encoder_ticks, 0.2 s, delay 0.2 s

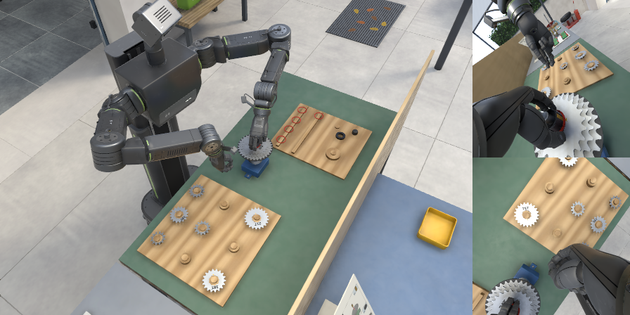R joints 118 39 -115 112 -63 61 -28, 454 -42 197, -2 82 -57, 1 -57 -82, 1, tips 18 56 92, 17 69 106, 3 70 106, -8 27 57, -17 28 51. L joints 98 57 -99 124 88 -47 8, 438 96 150, 0 -4 -100, -48 88 -3, 37, tips 13 -14 104, 20 -63 105, 5 -64 105, -8 -34 51, -18 -33 46. Torso joints 717. Base. Camera 1067 -626 1259, -45 44 -78, 74 67 -4
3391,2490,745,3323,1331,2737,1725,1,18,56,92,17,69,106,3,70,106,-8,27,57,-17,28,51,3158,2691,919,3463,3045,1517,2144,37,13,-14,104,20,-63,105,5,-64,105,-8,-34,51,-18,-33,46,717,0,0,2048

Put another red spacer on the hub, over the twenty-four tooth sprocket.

3384,2486,722,3305,1311,2730,1761,0,18,56,92,18,69,105,3,70,106,-8,27,57,-16,28,52,3157,2691,918,3462,3044,1519,2143,37,13,-13,104,20,-64,105,5,-64,105,-9,-34,52,-18,-33,47,717,0,0,2048
